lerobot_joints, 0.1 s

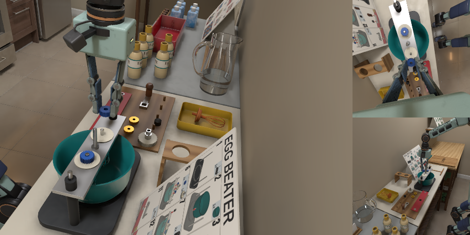R joints 30 25 44 100 -19 63 -69, 504 33 1022, 1 0 -100, -100 2 -1, 24. Torso joints 341. Base. Camera 672 -449 1380, -3 81 -59, 98 15 15
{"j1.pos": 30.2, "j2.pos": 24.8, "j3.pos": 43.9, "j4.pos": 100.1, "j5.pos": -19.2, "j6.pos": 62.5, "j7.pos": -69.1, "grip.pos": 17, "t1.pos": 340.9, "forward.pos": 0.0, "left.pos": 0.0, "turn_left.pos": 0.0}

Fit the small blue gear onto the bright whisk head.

{"j1.pos": 30.2, "j2.pos": 25.1, "j3.pos": 43.4, "j4.pos": 100.9, "j5.pos": -19.9, "j6.pos": 61.5, "j7.pos": -69.1, "grip.pos": 1, "t1.pos": 340.9, "forward.pos": 0.1, "left.pos": 0.0, "turn_left.pos": 0.0}
